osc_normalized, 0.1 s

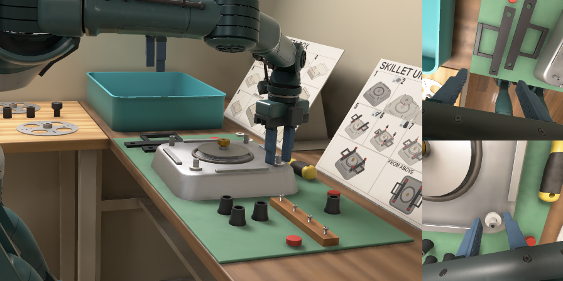R 563 -97 875, 0 0 -100, 96 28 0, 35. L 407 296 1009, 1 -1 -100, 0 -100 1, 79. Base. Camera -54 -1245 1241, 36 90 -25, 93 -36 6

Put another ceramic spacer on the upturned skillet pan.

[-0.038, -0.047, 0.071, 0.000, 0.000, 0.167, -0.36, 0.131, -0.021, -0.070, 0.010, -0.028, 0.051, 0.24, 0.000, 0.000, 0.000]
